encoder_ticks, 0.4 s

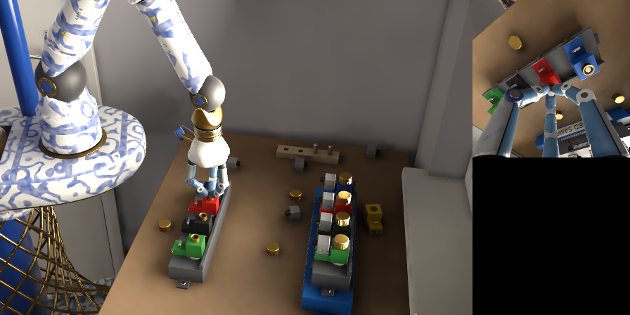R joints 28 23 0 127 0 30 -40, 374 -172 926, 0 0 -100, 98 19 0, 7, tips 0 -13 146, 10 5 146, -10 5 146. Torso joints 586. Base. Camera 301 -1218 1758, 10 81 -58, 99 -13 0
2371,2313,2043,3493,2054,2387,1590,7,0,-13,146,10,5,146,-10,5,146,586,0,0,2048

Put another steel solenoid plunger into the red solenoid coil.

2371,2313,2043,3493,2054,2388,1590,11,0,-15,146,11,6,147,-13,6,147,586,0,0,2048
